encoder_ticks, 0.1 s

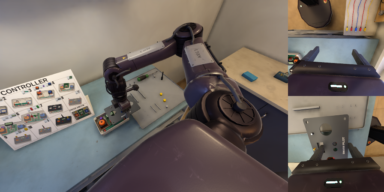R joints 95 51 -110 112 -74 -3 70, 423 -217 94, 0 0 -100, -99 17 0, 79. L joints 149 68 -139 136 -81 19 137, 337 279 232, 0 0 -100, 24 97 0, 110. Torso joints 766. Base. Head -46 52. Camera 108 -54 651, 43 -45 -78, -72 -70 0
3134,2630,794,3327,1206,2012,2845,79,3745,2816,465,3599,1124,2261,3608,110,766,0,0,2048,1527,2635

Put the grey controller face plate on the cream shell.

3139,2541,785,3353,1220,2011,2958,70,3745,2817,465,3600,1124,2261,3608,110,767,0,0,2048,1527,2635
